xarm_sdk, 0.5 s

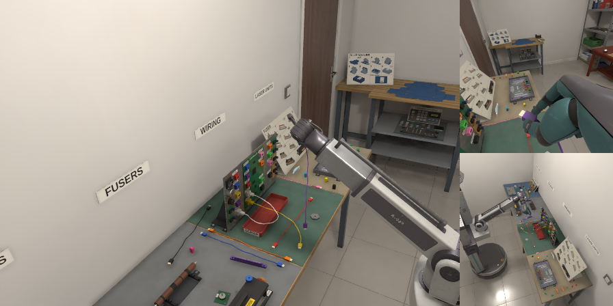R 596 -329 1274, 46 -46 -76, -70 -72 0, 0, tips 20 37 122, 16 62 122, 7 33 70, -8 29 65, -17 31 57. Base. Camera 373 1015 1964, 34 -81 -47, -93 -35 -6
arm.set_servo_cartesian([595.9, -329.3, 1274.3, 179.7, -40.5, -44.1])
arm.set_gripper_position(0)
arm.move_thumb(19.5, 36.8, 122.3)
arm.move_index(15.8, 62.0, 122.2)
arm.move_middle(6.9, 32.9, 70.5)
arm.move_ring(-7.8, 29.0, 64.9)
arm.move_little(-16.6, 31.3, 57.1)
base.move(0.0, 0.0, 0.0)

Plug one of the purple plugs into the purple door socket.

arm.set_servo_cartesian([595.7, -327.8, 1256.7, 179.8, -40.3, -44.2])
arm.move_thumb(18.5, 43.8, 120.4)
arm.move_index(16.7, 53.6, 120.2)
arm.move_middle(6.9, 32.9, 71.9)
arm.move_ring(-8.1, 29.1, 63.6)
arm.move_little(-16.5, 30.9, 58.3)
